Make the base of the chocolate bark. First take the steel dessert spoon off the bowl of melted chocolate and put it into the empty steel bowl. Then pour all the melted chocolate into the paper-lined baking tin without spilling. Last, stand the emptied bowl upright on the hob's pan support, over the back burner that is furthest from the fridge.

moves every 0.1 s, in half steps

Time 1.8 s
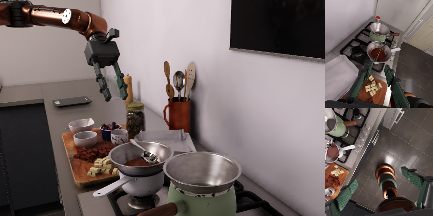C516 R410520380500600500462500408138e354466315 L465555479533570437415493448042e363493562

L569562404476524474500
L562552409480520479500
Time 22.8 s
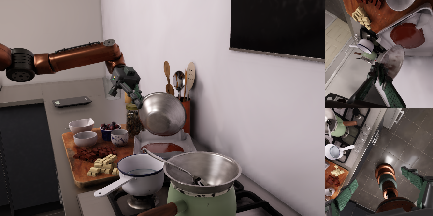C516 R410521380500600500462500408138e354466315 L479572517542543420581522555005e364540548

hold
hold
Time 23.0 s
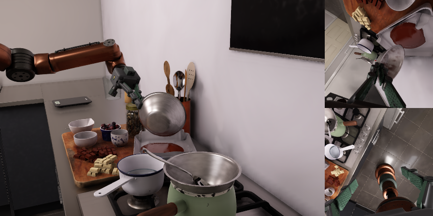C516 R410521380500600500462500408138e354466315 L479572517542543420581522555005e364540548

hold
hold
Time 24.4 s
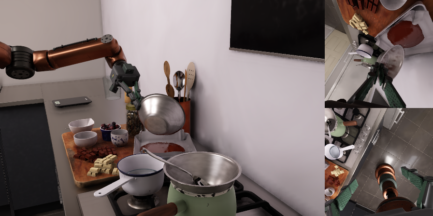C516 R410521380500600500462500408138e354466315 L478571515539552424585511552005e363537550

L489498463547522479500
L495502460547522479500
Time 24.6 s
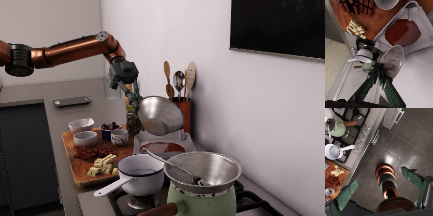C516 R410521380500600500462500408138e354466315 L477571511538563432589495545005e362535552

L507504456546524476500e508472509
L518504448546524476500e522478499
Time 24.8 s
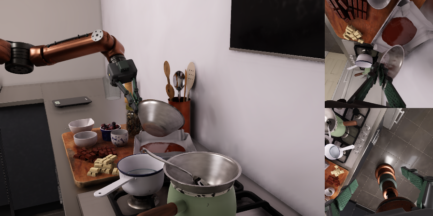C516 R410521380500600500462500408138e354466315 L477572507538570439591483537005e363533552

L531504442545524473500e532484488
L540508438544524472500
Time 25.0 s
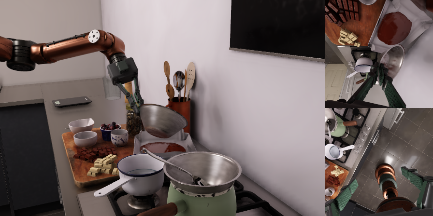C516 R410521380500600500462500408138e354466315 L480573502539575447592472527005e366531552

L545508438541524468500
L549510438540526467500
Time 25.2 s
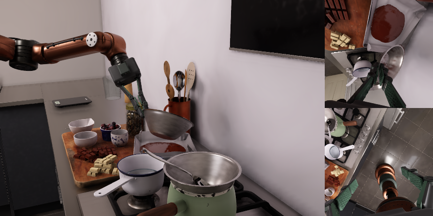C516 R410521380500600500462500408138e354466315 L484573497542578454591461516005e370531549

L549514438538526466500
L555518437535526467500
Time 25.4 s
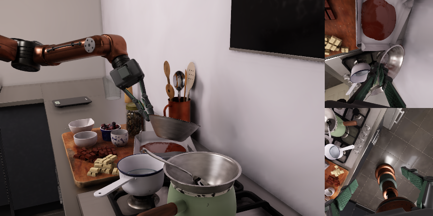C516 R410521380500600500462500408138e354466315 L488575491546579460587451503005e373532546

L556528435533526466500
L560536435531528467500
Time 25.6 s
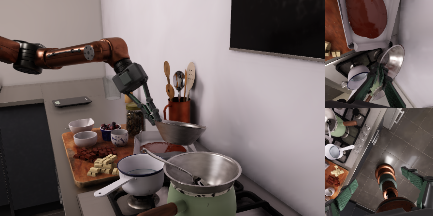C516 R410521380500600500462500408138e354466315 L494577485551578465581443490005e377534542

L559546437526528471500
L556550442519526474500
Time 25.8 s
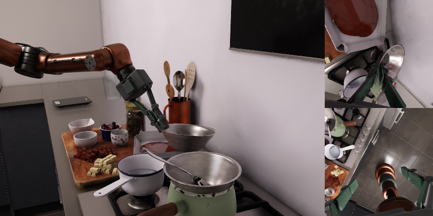C516 R410521380500600500462500408138e354466315 L499581480555576467574437478005e380537537

L547554455515520478500
L532556468512514484500
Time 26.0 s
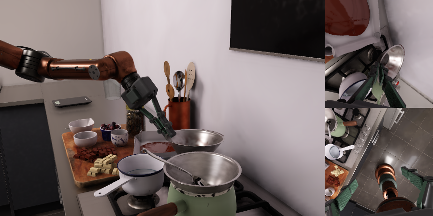C516 R410521380500600500462500408138e354466315 L503584476557575466569434471005e383540532

L519552483
L507546492503502495500e502516485
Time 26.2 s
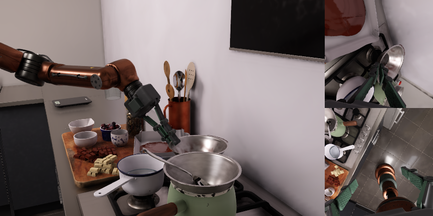C516 R410521380500600500462500408138e354466315 L506590473559573467564432465005e384542529

L501536498499500497500e498512492
L498526499
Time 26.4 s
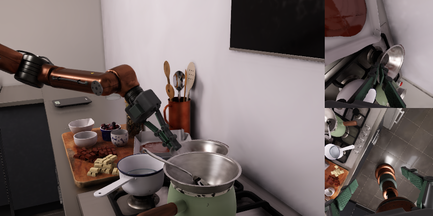C516 R410521380500600500462500408138e354466315 L506594472560573467564432465005e384543528

L499516502
L499510502
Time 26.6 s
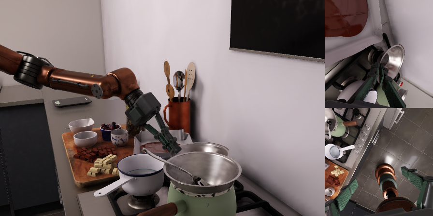C516 R410521380500600500462500408138e354466315 L506596473560573467564431465005e383544528

hold
hold
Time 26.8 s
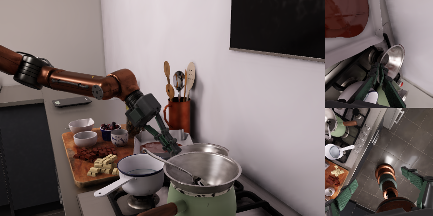C516 R410521380500600500462500408138e354466315 L506597473560573467564431465005e383544527

hold
hold
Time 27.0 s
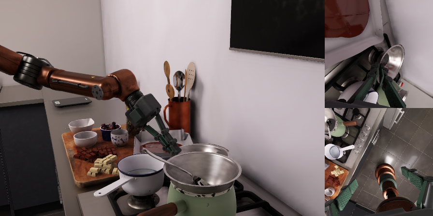C516 R410521380500600500462500408138e354466315 L506597473560573467564431465005e383544527

hold
L498498499500500500524
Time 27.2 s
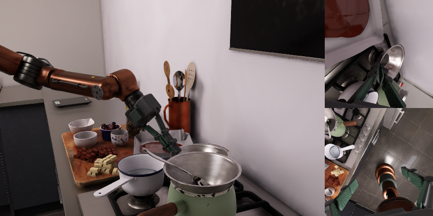C516 R410521380500600500462500408138e354466315 L506597473560573467564431465005e383544527

hold
hold
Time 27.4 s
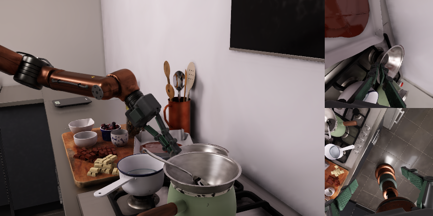C516 R410521380500600500462500408138e354466315 L506596473560573467564431465009e383544527

hold
hold
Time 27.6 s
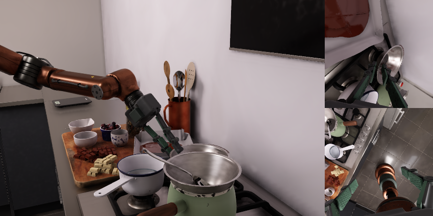C516 R410521380500600500462500408138e354466315 L506596473560573467564431465026e383544527

hold
L497498501
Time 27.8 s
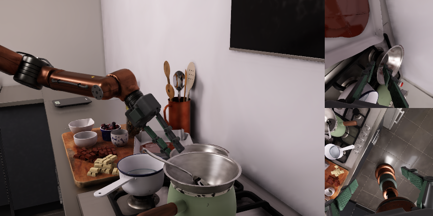C516 R410521380500600500462500408138e354466315 L506596473560573467564431465030e383544527

L495494501
L490486506
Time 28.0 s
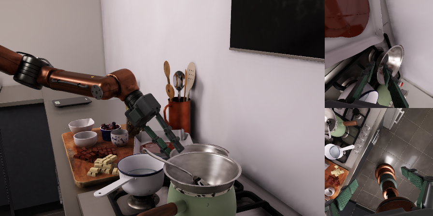C516 R410521380500600500462500408138e354466315 L506596473560573467564431465030e383544528

L482476511
L476464514
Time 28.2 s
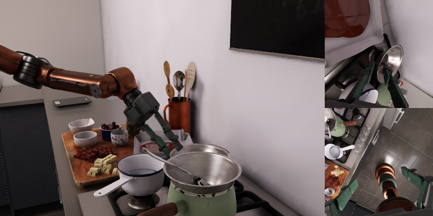C516 R410521380500600500462500408138e354466315 L505595473560573467564431465030e382544529

L470448515
L468436516
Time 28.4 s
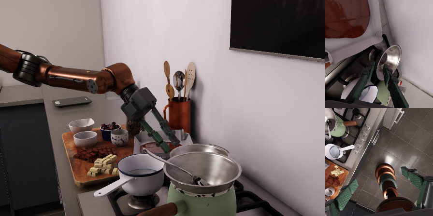C516 R410521380500600500462500408138e354466315 L503592474560573467564431465030e380542532

L469418517
L473406515502500501540
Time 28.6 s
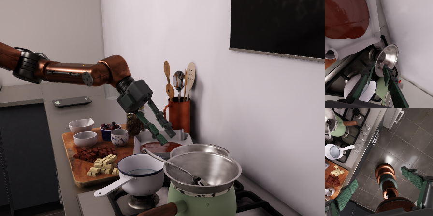C516 R410521380500600500462500408138e354466315 L499584476560573467564431465030e379540536

L481394510500500500540e500444539
L485392505500500500540e506442534
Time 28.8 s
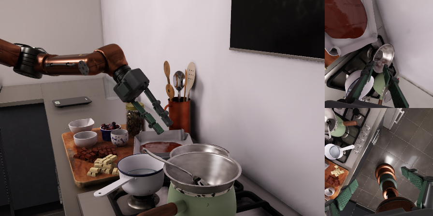C516 R410521380500600500462500408138e354466315 L497575478560573467564431465035e378535540

L491396504500502500540
L492412502499502502540
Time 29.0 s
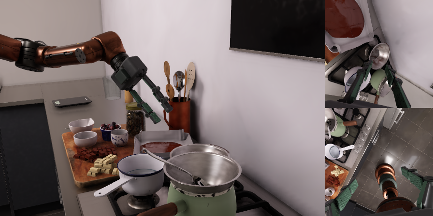C516 R410521380500600500462500408138e354467315 L497568478561573467564431465047e379530543

L496434502500502500540
L497458501500500500540
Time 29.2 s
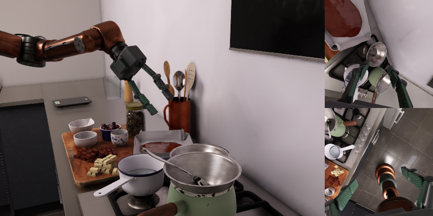C516 R410521380500600500462500408138e354466315 L496559478560573467564431465069e380527544

L498480499500500500540
L498490499500500500540
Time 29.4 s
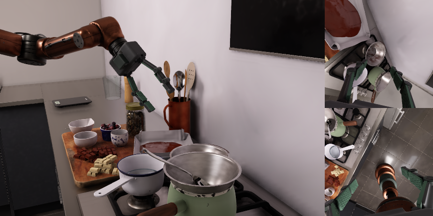C516 R410521380500600500462500408138e354466315 L496557478560573467564431465087e380526544

L500498500500500500540
L500498500500500500540
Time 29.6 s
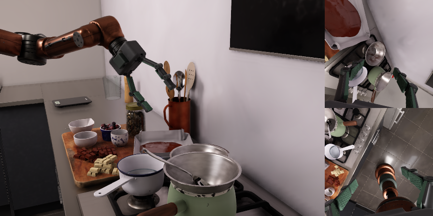C516 R410521380500600500462500408138e354466315 L496556478560573467564431465105e380526544

L500500500500500500533
hold
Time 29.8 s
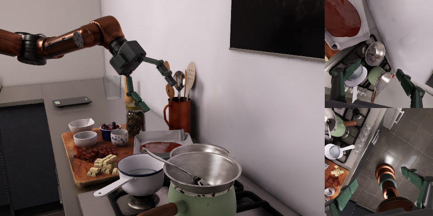C516 R410521380500600500462500408138e354466315 L496556478560573467564431465118e380526544

hold
hold
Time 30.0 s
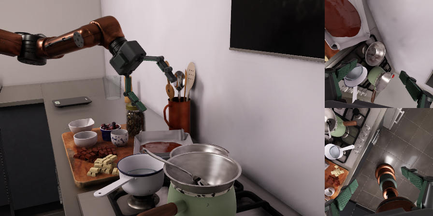C516 R410521380500600500462500408138e354466315 L496556478560573467564431465138e380526544

hold
hold
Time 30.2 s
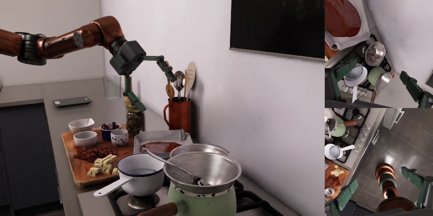C516 R410521380500600500462500408138e354466315 L496556478560573467564431465138e380526544

hold
hold
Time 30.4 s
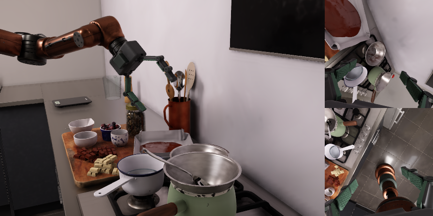C516 R410521380500600500462500408138e354466315 L496556478560573467564431465138e380526544

hold
hold
